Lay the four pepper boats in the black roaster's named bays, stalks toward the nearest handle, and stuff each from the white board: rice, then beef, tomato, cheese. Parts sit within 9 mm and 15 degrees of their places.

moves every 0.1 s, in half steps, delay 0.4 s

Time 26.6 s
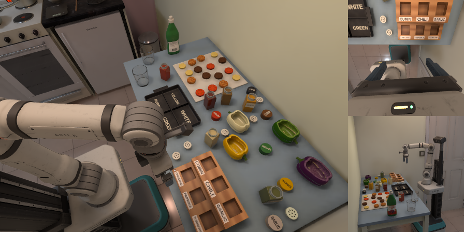C555 R480626292500600500545500411110e387568295

hold
R508490510500502498500
R524474525503504494500
R543458542506506489500
R556446552507508485500
R563438560507508483500
R564436562507508483500
R566436562509508483500
R566436562509508483500
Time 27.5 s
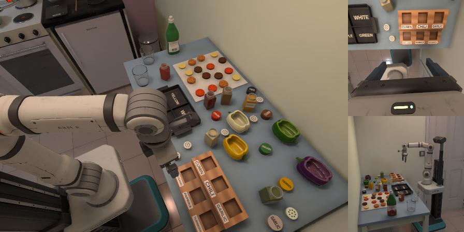C555 R486620298506600503542500409110e389567294

R564434562507510481500
R564434562507510481500
R559440555507508483500
R551452547504506487500
R533468532504504490500
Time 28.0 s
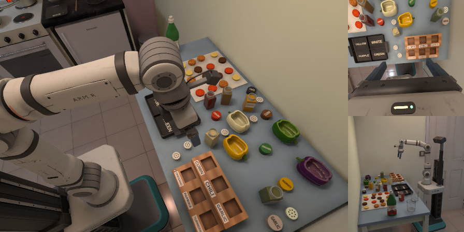C555 R503603314521598508535500406110e400567295

R514484515
hold
hold
hold
R502504500500502500497
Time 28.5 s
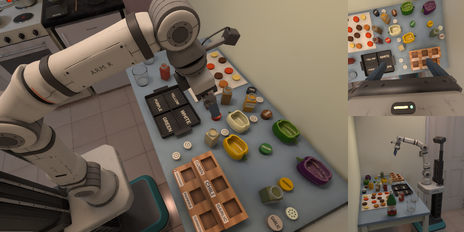C555 R516591326532594510530500404110e411568298

R510518500498510502500
R522536500497520506500
R534556502499528508496
R544570504498536510500
R546574504498538510500
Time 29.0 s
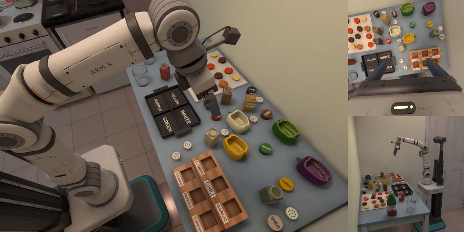C555 R516591326533594510528500404110e412568298

R546576504500540510500
R544576504500540510497
R544576504500540510500
R543578508503538509500
R545578508503538509500
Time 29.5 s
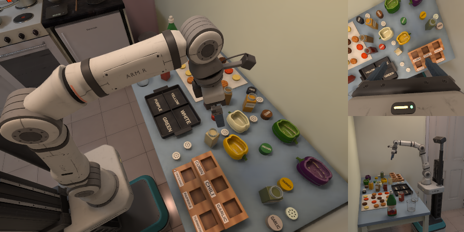C555 R527609327525597499496500400106e424570302

R544578506505538509500
R544580506505540509500
R544582506505540509500
R543582508505538509500
R545584508507538509500
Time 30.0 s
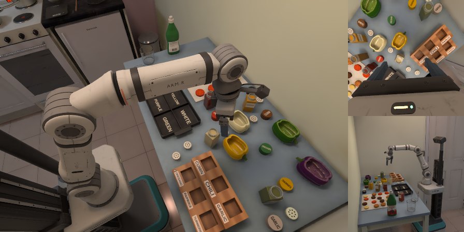C555 R537627328516598494465500406103e436575305

R545584508507540507500
R546586506507540505500
R543584508509538506500
R537578507507532505500
R528566505506524503500
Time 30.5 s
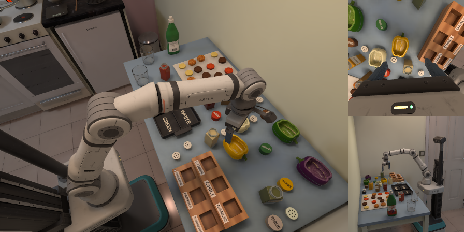C555 R549649330505600495435499424103e453584309

R514540502
R504514501502504500500
hold
hold
hold
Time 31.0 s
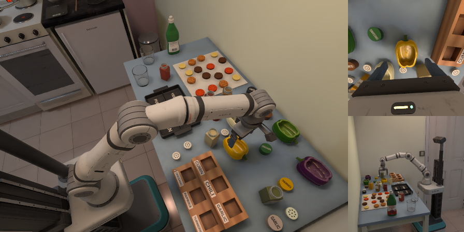C555 R558669332500600500416500446103e468595311

hold
hold
R498498500
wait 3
R496534497
R491562494
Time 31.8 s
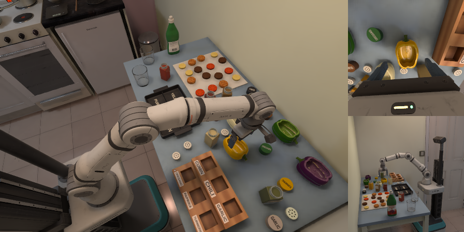C555 R558669332500600500416500446103e468596311

R492558497
R498532500
R500532500
R498548500500500500497
R500544500
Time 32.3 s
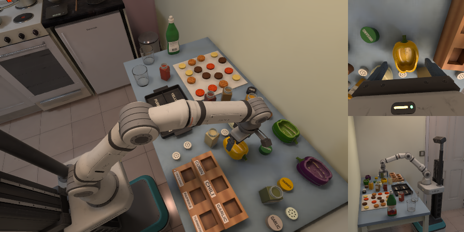C555 R557678331500600500416500446103e469597311

R500528500
R500510500500500498497
hold
R500498500500500500497
hold
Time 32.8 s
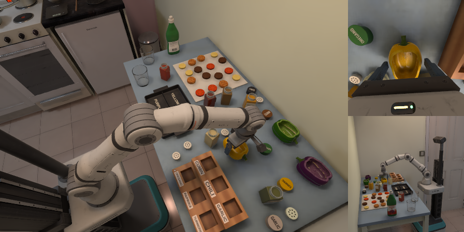C555 R557688331500600500416500446100e471599311

R500500500500500500497
hold
R500498500500500500497
hold
R500500498500500500497
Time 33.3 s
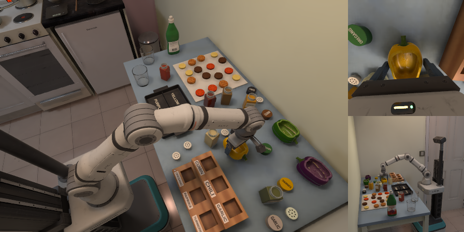C555 R557688331500600500416500446091e471599311

hold
R498500500500500500497
hold
hold
hold
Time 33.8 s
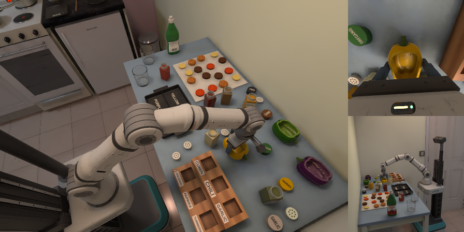C555 R557688331500600500416500446085e471599311

hold
R500480500
R502458502
R503432519500490500500
R506418538500480500500
R509408554500472500500
R509410563500466500500
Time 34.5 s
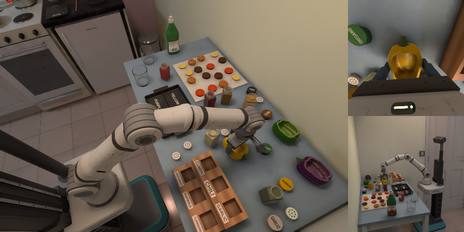C555 R557687331500600500416500446084e470598311

R508432568500462500500
R506458570500460500500
R504478570500460500500
R502486567500460500500
R499490565500458500500
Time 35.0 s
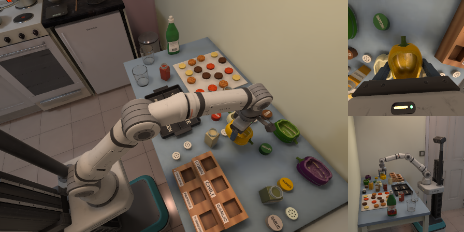C555 R559666341500600500427500431084e469598315

R497492562500458500500
R495492562500460500500
R492492559500460500500
R490492557500460500500
R486490554502460500500
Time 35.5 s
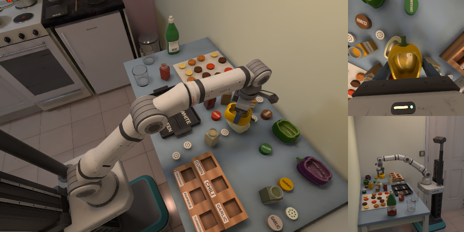C555 R560660359500600500457500410084e473606324

R485490552502460500500
R483492552500460500500
R481494550500460500500
R478496547500458500500
R476496545500458500500
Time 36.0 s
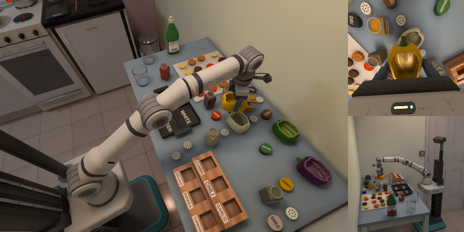C555 R557658374500600500492500400084e475614333

R472496544500460500500
R470498542500460500500
R469498539500460500500
R465498537500460500500
R463500536500460500500
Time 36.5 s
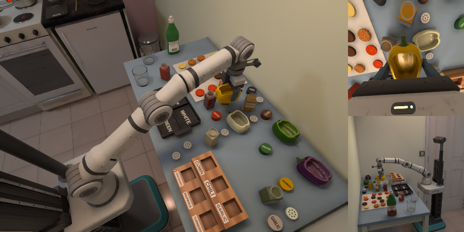C555 R552657388500600500532500405084e474618341

R460498534502460500500
R458498529502460502500
R456498529500460500500
R454500529500460500500
R451498526500460500500
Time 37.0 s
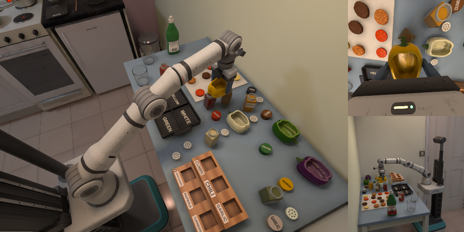C555 R544657397500600500561499421084e469615344

R450500522500460500500
R448500521500458500500
R444500521500458500500
R440504518500460500500
R440512516500460500500
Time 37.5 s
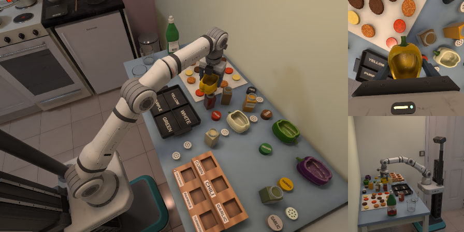C555 R533657405500600500585500448084e461607346

R439520514500460502500
R435526511500460502500
R431530510500460500500
R430530508500460500500
R428530506500460500500
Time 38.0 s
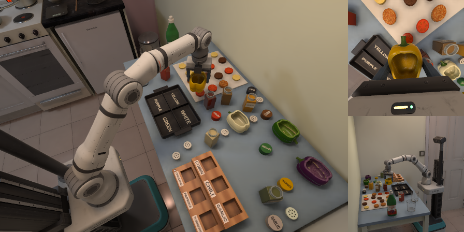C555 R518659410501600500598499483084e451597345

R428532504500460500500
R437534503500466500500
R449534501500472502500
R471522501500484502500
R488508500
